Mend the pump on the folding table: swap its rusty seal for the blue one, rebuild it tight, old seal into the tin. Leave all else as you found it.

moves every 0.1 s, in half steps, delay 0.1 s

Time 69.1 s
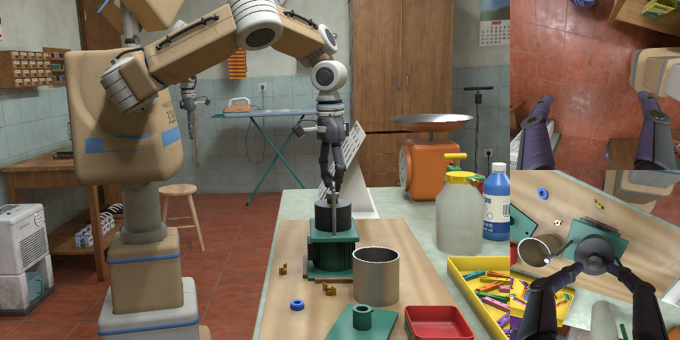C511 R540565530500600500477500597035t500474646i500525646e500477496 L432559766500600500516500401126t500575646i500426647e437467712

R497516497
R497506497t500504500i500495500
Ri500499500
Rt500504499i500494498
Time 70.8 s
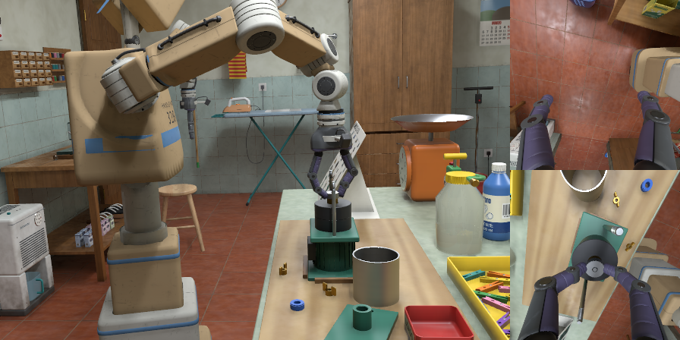C511 R540568530500600500408500460021t500481645i500519646e500477497 L432559766500600500516500401126t500575646i500426647e437467712

R498496500500384500500t500504499i500494498
R496496499502398500500t500499500i500501500e502504500
R496498499502476500500t500497500i500503500
R497498497500560500500t500496500
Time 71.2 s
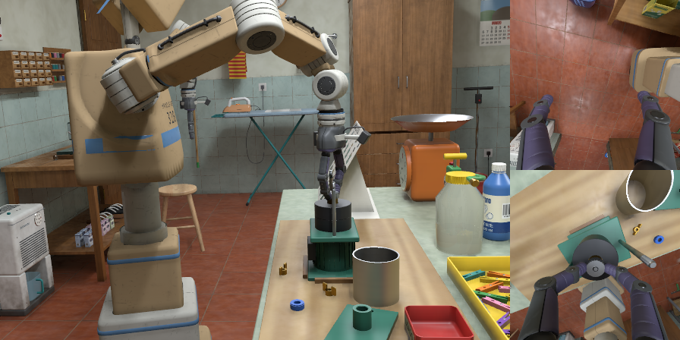C511 R540567530500600500446500416026t500479645i500522647e501478497 L432559767500600500516500401126t500575646i500426647e437467712

R499498496500606500500
R499498496500616500500t500499500i500501500e504514499
R497500497500618500500
R497498497498616500500i500501500e503508503
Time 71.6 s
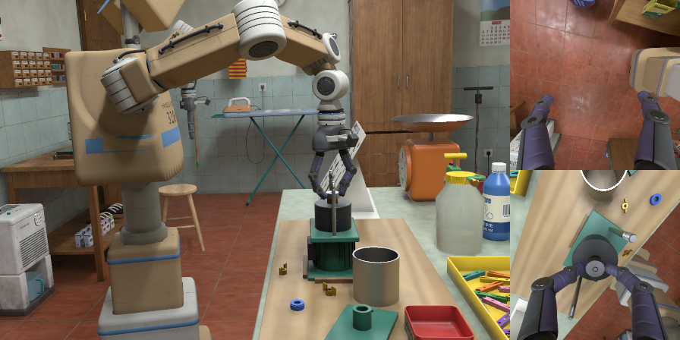C511 R540568530500600500402500479030t500476646i500523646e501481495 L432559766500600500516500401126t500575646i500426647e437467712

R499498498500614500500t500499500i500501500e502500507
R499498498500614500500i500501500
R496498499500616500500i500501500e502500507
R497498497500618500500t500504500i500495500
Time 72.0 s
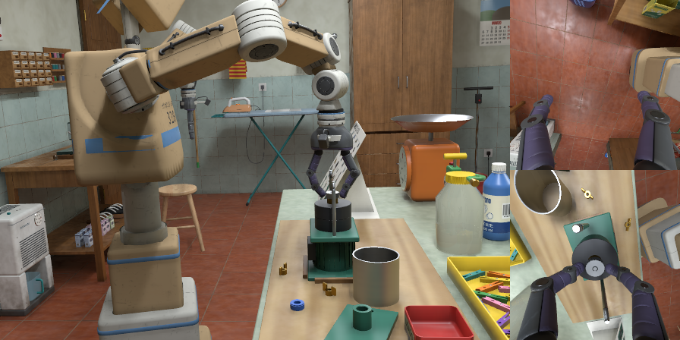C511 R540568530500600500418500558032t500476646i500524646e501481495 L432559766500600500516500401126t500575646i500426647e437467712

R499498498500616500500i500495500e501498504
R497500497500600500500
R499498498500524500500i500496499e500494508
R497498497500440500500t500508497i500488495
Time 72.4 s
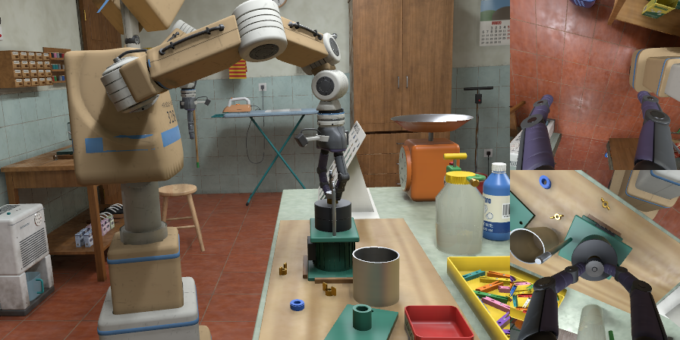C511 R540568530500600500464500593025t500478646i500520647e501481495 L432559766500600500516500401126t500575646i500426647e437467712

R499496498500394500500t500514494i500480491
R497496497500384500500t500514494i500478491
R497496497500382500500t500515495i500478491
R497496497502384500500
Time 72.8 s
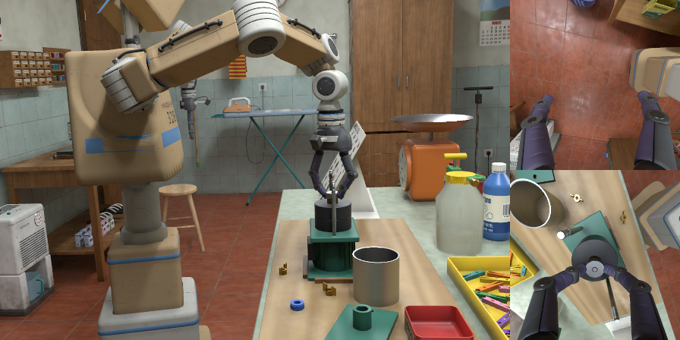C511 R540568530500600500409500541021t500480645i500518646e501478497 L432559766500600500516500401126t500575646i500426647e437467712

R499496498502382500500e501496506
R499496498500382500500
R499496498500382498500e503506503
R499496498500384498500t500511496i500483494
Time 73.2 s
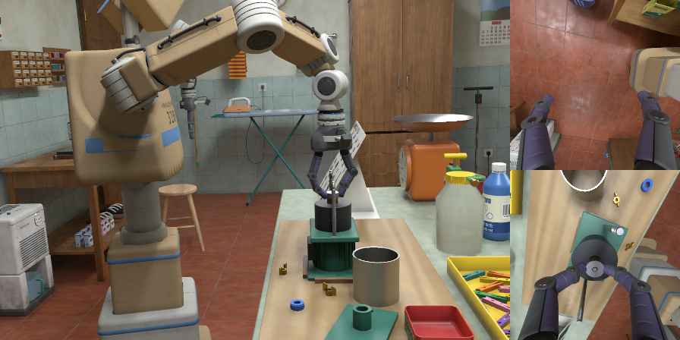C511 R540568530500600500413500451021t500481645i500519646e500477497 L432559767500600500516500401126t500575646i500426647e437467712

R499496498500384500500t500504499i500494498e503504505
R499496498500396500500t500499500i500501500
R499498498500474500500t500497500i500503500
R497498497500560500500t500497500
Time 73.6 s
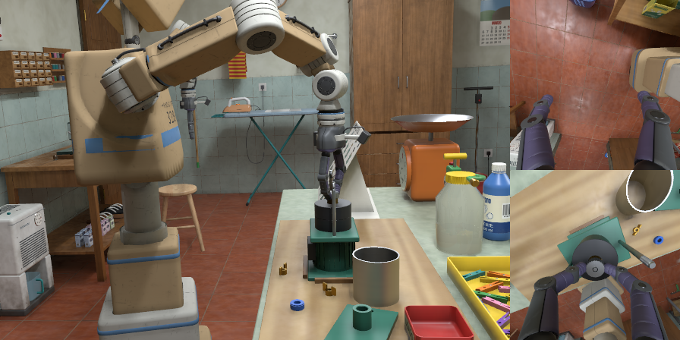C511 R540567530500600500446500416026t500479646i500521646e500477497 L432559767500600500516500401126t500575646i500426647e437467712

R497498497500606500500
R497498497500618500500e505516497
R497498497500616500500i500501500
R499498498500616500500t500499500i500502500
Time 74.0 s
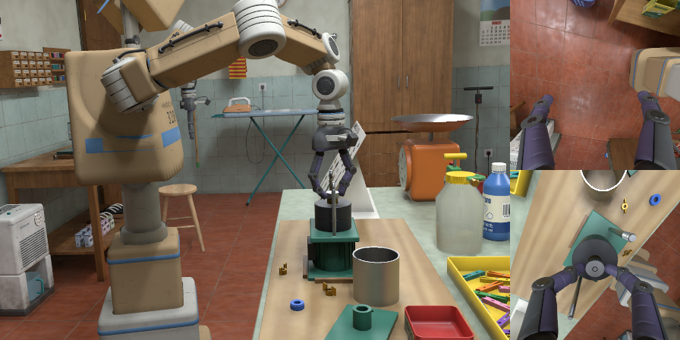C511 R540567530500600500402500478029t500477646i500522646e501480495 L432559766500600500516500401126t500575646i500426647e437467712

R498498500500618500500e503508503
R499500498500616500500t500499500e501496506
R499498498500614500500t500499500
R497498497500618500500t500504500i500496500e501498504
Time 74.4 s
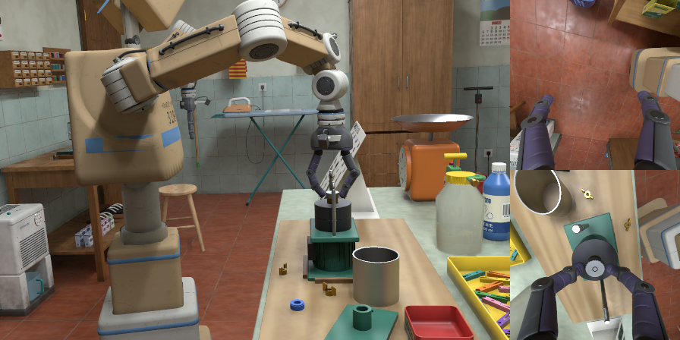C511 R540568530500600500424500565032t500476646i500524646e502481495 L432559767500600500516500401126t500575646i500426647e437467712

R497498497500616500500
R499496498500602498500t500504500i500496500e501496506
R497498497500526500500t500502499i500496499
R496498499500440500500t500508497i500488496
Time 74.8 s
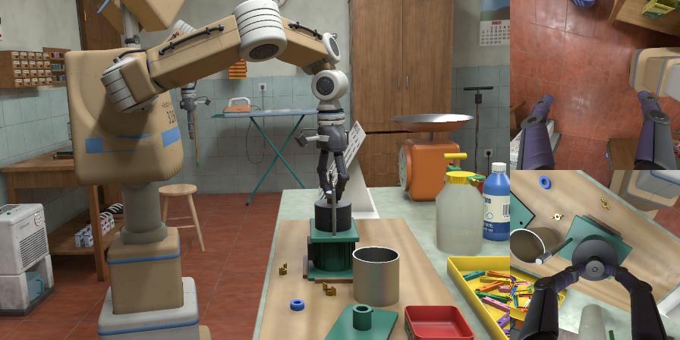C511 R540567530500600500464500593025t500479646i500521646e501480495 L432559766500600500516500401126t500575646i500426647e437467712

R496498499500392500500t500514495i500479492
R499496498500384500500t500515494i500479491
R499496498500384500500t500516494i500478491
R499496498500382500500t500516494
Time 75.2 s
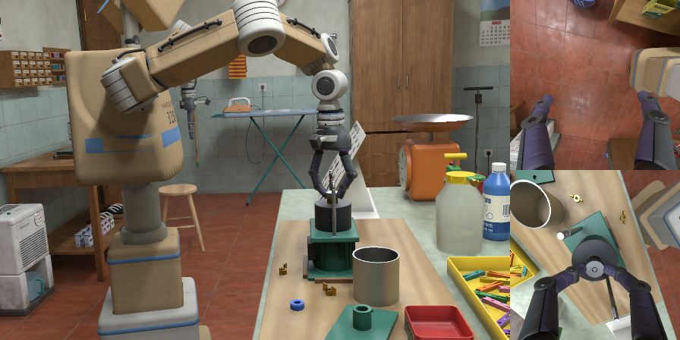C511 R540568530500600500409500541021t500480645i500518646e501478497 L432559766500600500516500401126t500575646i500426647e437467712

R499496498502382500500e501498506
R498496500502382500500
R498498500500382500500e503504505
R498496500500382498500t500512496i500483494
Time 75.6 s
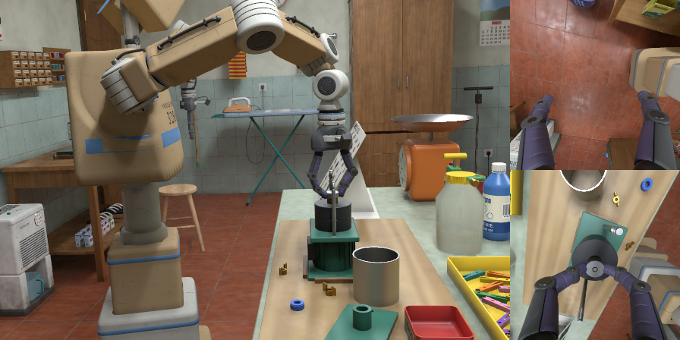C511 R540568530500600500408500461021t500481645i500519646e500477497 L432559766500600500516500401126t500575646i500426647e437467712

R498496500500382500500t500504499i500494498e503506503
R497498497500390500500t500499500i500501500
R497498497500430500500t500497500i500503500
R497498497500472500500t500497500
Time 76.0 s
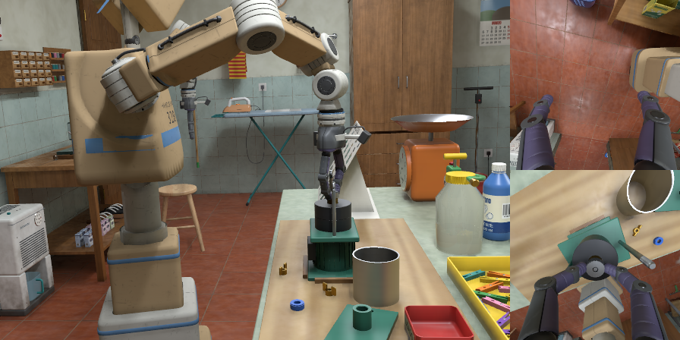C511 R540567530500600500456500410026t500479646i500521646e500477497 L432559767500600500516500401126t500575646i500426647e437467712

hold
hold
R499498498500546500500t500499500i500501500
R499498498500592500500t500498500i500502500
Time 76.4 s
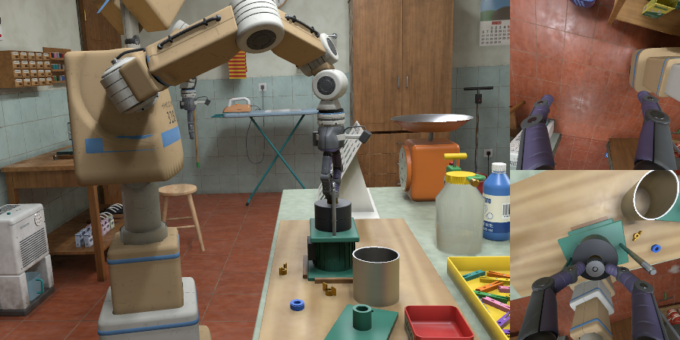C511 R540567530500600500448500414029t500477646i500523646e501477497 L432559766500600500516500401126t500575646i500426647e437467712

R497498497500614500500
R497498497500618498500
R497498497500616498500e504512499
R499498498500614500500
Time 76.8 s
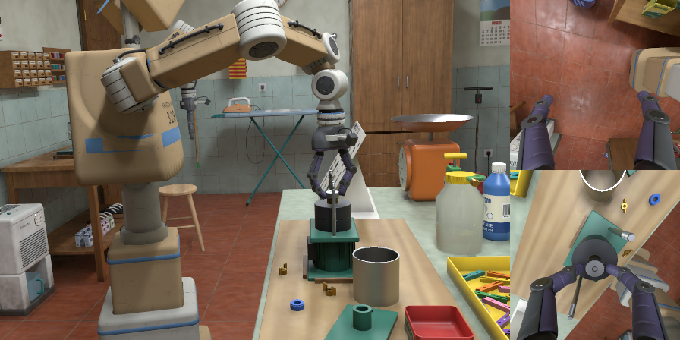C511 R540567530500600500402500478032t500475646i500524646e501481495 L432559766500600500516500401126t500575646i500426647e437467712

R498498500500618500500e502502507
R499500498500616500500e501500504
R499498498500616500500e501496506
R497498497500618500500t500504500i500496500e501500504
